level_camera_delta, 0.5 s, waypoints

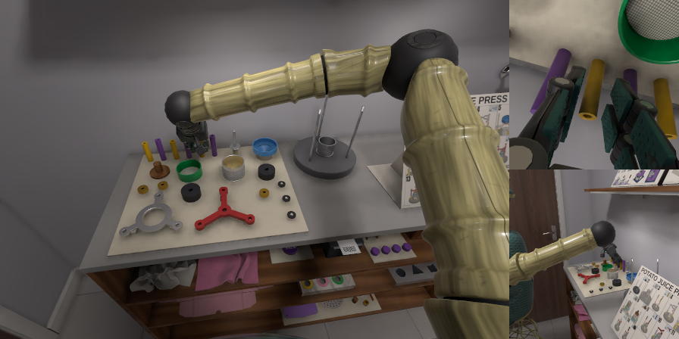R -188 449 645, -8 82 56, -99 0 -13, 30. Base. Head -3 41. Camera 526, 0 66 75, 100 0 0

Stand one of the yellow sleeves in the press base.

R499510506501500500500 B500500500
